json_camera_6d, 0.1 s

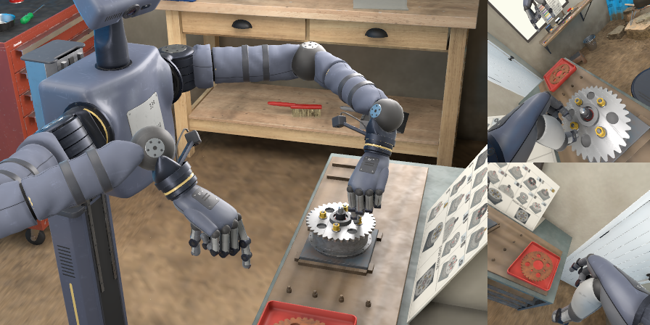R -39 158 1228, 4 88 48, 91 17 -39, 56, tips 15 -1 125, 15 95 126, 6 44 74, -10 40 65, -22 39 59. L 251 112 1562, 4 87 49, 47 -44 76, 9, tips 15 -29 125, 15 -64 126, 7 -43 69, -10 -40 63, -22 -40 56. Base. Camera 1826, -4 -88 -48
{"right": {"position": [-0.039, 0.158, 1.228], "rotation": [0.419, -0.447, 0.790, 0.907, 0.167, -0.386], "gripper": 0.056, "thumb": [0.015, -0.001, 0.125], "index": [0.015, 0.095, 0.126], "middle": [0.006, 0.044, 0.074], "ring": [-0.010, 0.040, 0.065], "little": [-0.022, 0.039, 0.059]}, "left": {"position": [0.251, 0.112, 1.562], "rotation": [-0.880, -0.204, 0.429, 0.473, -0.444, 0.761], "gripper": 0.009, "thumb": [0.015, -0.029, 0.125], "index": [0.015, -0.064, 0.126], "middle": [0.007, -0.043, 0.069], "ring": [-0.010, -0.040, 0.063], "little": [-0.022, -0.040, 0.056]}, "base": [0.000, 0.000, 0.000]}

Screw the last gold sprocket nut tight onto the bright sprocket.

{"right": {"position": [-0.039, 0.159, 1.228], "rotation": [0.419, -0.447, 0.790, 0.907, 0.167, -0.386], "gripper": 0.056, "thumb": [0.015, -0.001, 0.125], "index": [0.015, 0.096, 0.126], "middle": [0.006, 0.044, 0.073], "ring": [-0.010, 0.040, 0.066], "little": [-0.021, 0.038, 0.059]}, "left": {"position": [0.251, 0.113, 1.562], "rotation": [-0.936, -0.135, 0.324, 0.349, -0.460, 0.817], "gripper": 0.009, "thumb": [0.015, -0.030, 0.125], "index": [0.015, -0.063, 0.126], "middle": [0.006, -0.043, 0.071], "ring": [-0.010, -0.040, 0.065], "little": [-0.022, -0.040, 0.058]}, "base": [0.000, 0.000, 0.000]}
